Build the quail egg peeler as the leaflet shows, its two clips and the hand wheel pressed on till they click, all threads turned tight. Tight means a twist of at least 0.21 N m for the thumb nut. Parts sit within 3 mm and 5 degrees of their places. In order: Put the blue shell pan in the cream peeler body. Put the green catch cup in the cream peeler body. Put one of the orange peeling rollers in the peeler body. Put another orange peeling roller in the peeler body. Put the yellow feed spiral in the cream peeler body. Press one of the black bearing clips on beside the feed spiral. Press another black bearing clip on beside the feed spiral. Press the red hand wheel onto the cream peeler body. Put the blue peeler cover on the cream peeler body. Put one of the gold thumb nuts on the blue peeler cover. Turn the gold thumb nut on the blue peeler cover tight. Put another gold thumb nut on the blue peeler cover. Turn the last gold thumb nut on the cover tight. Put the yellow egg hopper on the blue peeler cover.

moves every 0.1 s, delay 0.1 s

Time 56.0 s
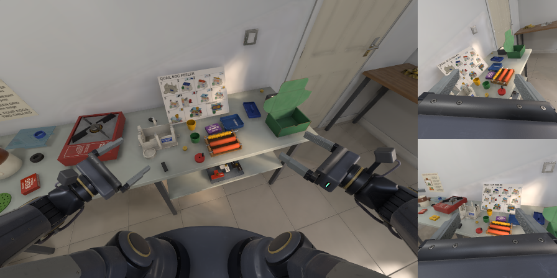C550 R560590320439512578579500562110e552534230 L446602320559512580572536441110e441534234

hold
B502498499
B507494497
B514489493
B521483489
B528477486
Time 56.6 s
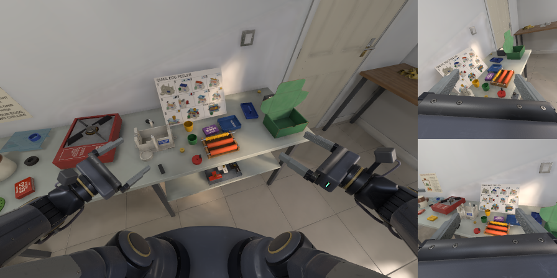C550 R560589320439512578579500562110e552535230 L446602320559512580572536441110e440534233

B534473484
B538469481
B543465479
B548460476
B551458475
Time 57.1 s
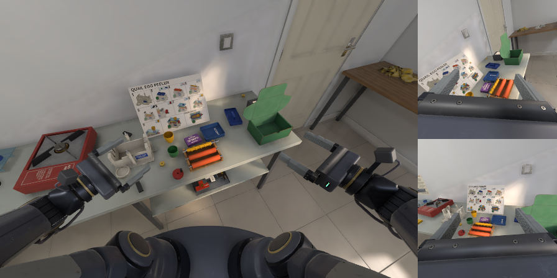C550 R560589320439512578579500562110e551535229 L446602320559512580572536441110e439534232

B552457474
B551457474
B552456474
B551457475
B550459475
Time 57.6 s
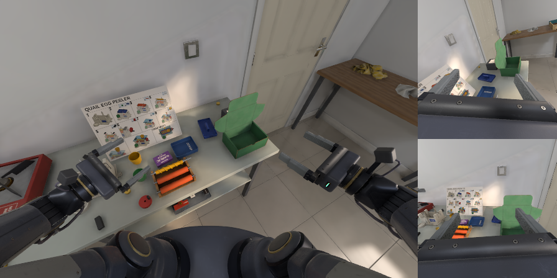C550 R560590320439512578579500562110e550534228 L446602320559512580572536441110e439534231

B548460476
B544464478
B540467480
R499499498 B535472483
B529477486
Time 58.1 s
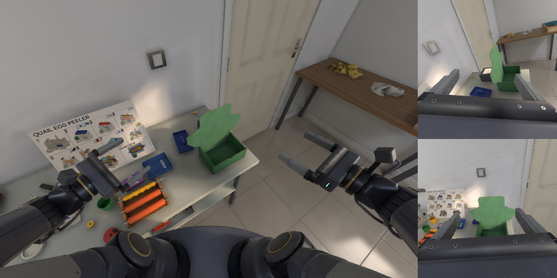C550 R560590319439512578579500562110e551534228 L446602320559512580572536441110e439534231

B522482489
B516487492
B509493495
hold
hold
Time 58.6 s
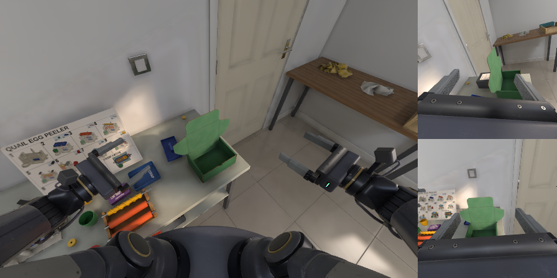C550 R560590319439512578579500562110e552534230 L446602320559512580572536441110e440534233

hold
hold
hold
hold
L498501502500500501500
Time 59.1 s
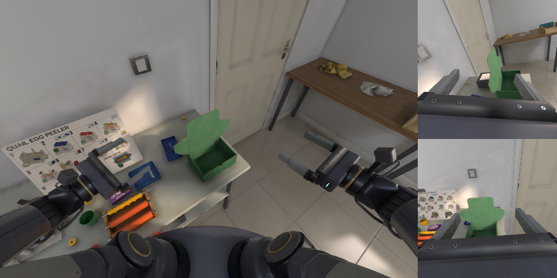C550 R560590320439512578579500562110e552535230 L446602320559512580572536441110e441534234

L496504505500500504500
L493507509500500507500
L490509514501500511500
L487511519501500513500
L485513523501500516500
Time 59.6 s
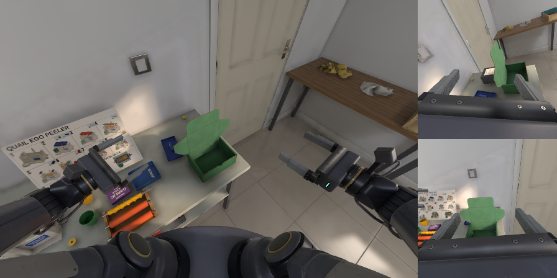C550 R560590320439512578579500562110e552535230 L442606325557519580566546441110e437534237

L483515527501500519500
L481517532502500522500
L480517537503501524500
L480517541503502525500
L480516546504503527500
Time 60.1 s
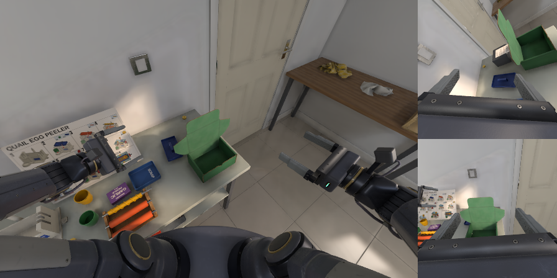C550 R560590320439512578579500562110e552535230 L432615343547537580542570442110e427535246

L482515550505503528500
L484514555505503530500
L487512558505503530500e478513535
L491509559505503530500e478516536
L494507558504503529500e482518538
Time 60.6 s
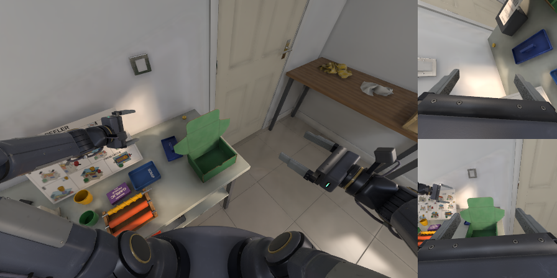C550 R560590319439512578579500562110e552535230 L423623373528551581495585448110e415541264

L498506558503503529500e485521541
L502506557502502528500e487524542
L505505551500501525500e490526542
L507506545497501524500e493528541
L509509541495501523500e496530542
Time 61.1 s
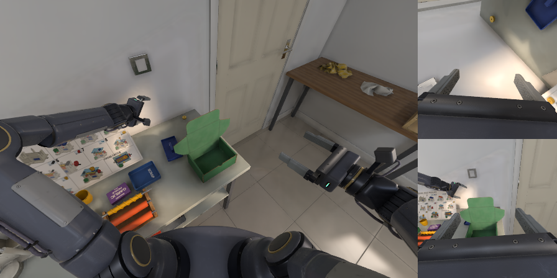C550 R560590319439512578579500562110e552535230 L424627403504558582450572451110e407553287

L512513533492500520500e500532541
L513516525489500518500e504533540
L515520517486501516500e507534537
L514522509483502513500e508535534
L513525502480503509500e508536530
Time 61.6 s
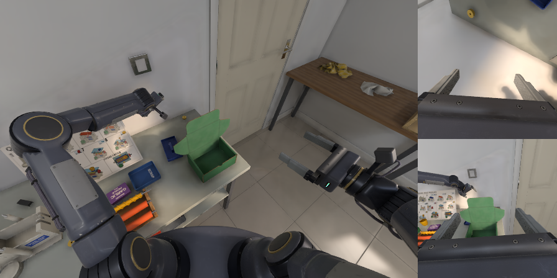C550 R560590319439512578579500562110e552534230 L431637418484571568429539441110e407570308

L512527496478504505500e509536527
L512529489477505502500e509535524
L514529484477506499500e509534520
L516529480476508497500e511533518
L515526478477509495500e511531515
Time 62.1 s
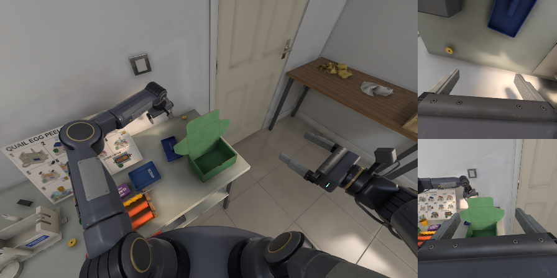C550 R560590319439512578579500562110e552534230 L438652413485593534422509439110e412590323

L515524476478509494500e511528512
L515522476481509493500e510525511
L514517478483509493500e509523507
L512513480485508493500e509519506
L510510483488506494500e508516505
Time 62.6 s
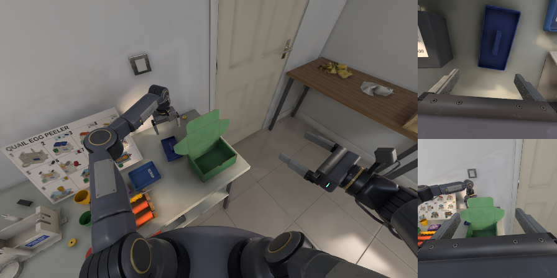C550 R560590319439512578579500562110e552535230 L446664401500600498412499452110e417604329

L507507486491504495500
L505505490494503496500
L503502495497502498500
hold
L500500499500500500500
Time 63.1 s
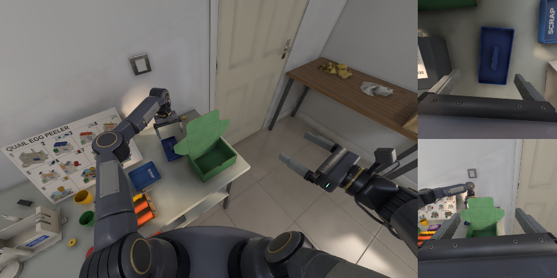C550 R560590319439512578579500562110e552534230 L449668396506599486409500458110e420610331

hold
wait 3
L500498498
hold
L499498498
hold
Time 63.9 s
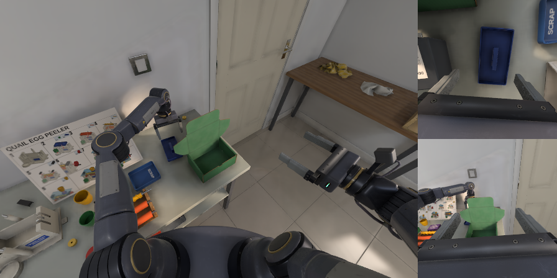C550 R560590319439512578579500562110e552534230 L449668396506599486409500458110e420610330

L500499499
L501499499500500500493
hold
hold
L500500499500500500493
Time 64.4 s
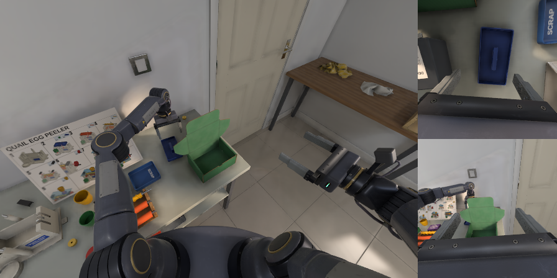C550 R560590319439512578579500562110e552534230 L449667396506599486409500458103e419610330

hold
L500499499500500500493
hold
L500499499500500500493
hold
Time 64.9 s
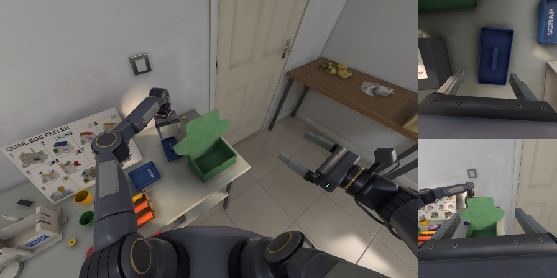C550 R560590319439512578579500562110e552534230 L449668396506599485409500458084e420610330

L500499499500500500493
hold
L500499499501500500493
hold
L500499499500500500493
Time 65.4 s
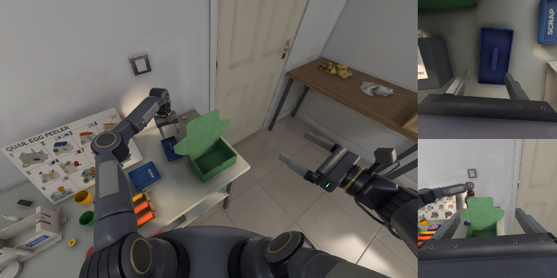C550 R560590319439512578579500562110e552534230 L449668396506599486409500458070e419610330

hold
L500500499500500500493
hold
L500499499500500500493
L500499499
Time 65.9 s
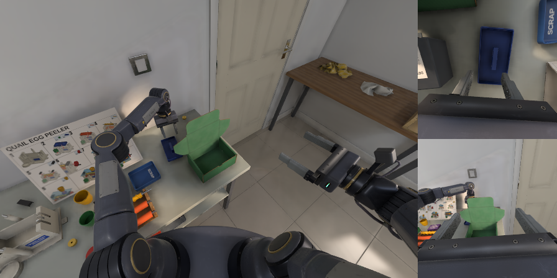C550 R560590319439512578579500562110e552534230 L449668396506599486409500458049e419610330

L500499499500500500493
hold
hold
hold
L498506497
L495517493
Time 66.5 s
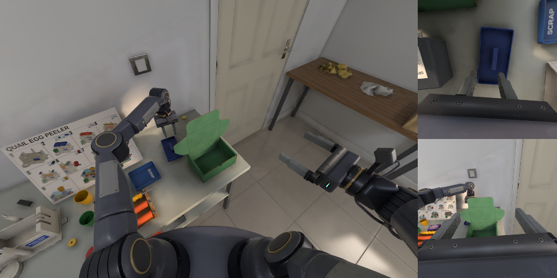C550 R560590319439512578579500562110e552534230 L449668396506599486409500458042e419610330

L493527491
L493532491
L495529492
L498523495
L500513498
